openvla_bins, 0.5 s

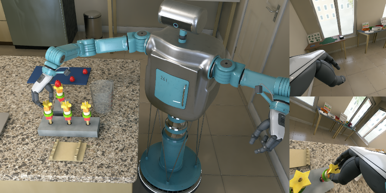R -453 30 1270, 4 84 55, -75 39 -54, 25, tips 15 23 124, 21 66 125, 4 59 126. L 374 166 942, -52 71 48, -13 -62 77, 14, tips 15 -27 124, 15 -67 125, 7 -44 74. Base. Camera 991, 4 -78 -62

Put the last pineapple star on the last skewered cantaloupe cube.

128 127 128 128 128 128 73 128 123 129 129 130 129 128 132 129 128 128 128 128 128 128 38 128 128 128 128 128 128 128 128 128 128 128 128
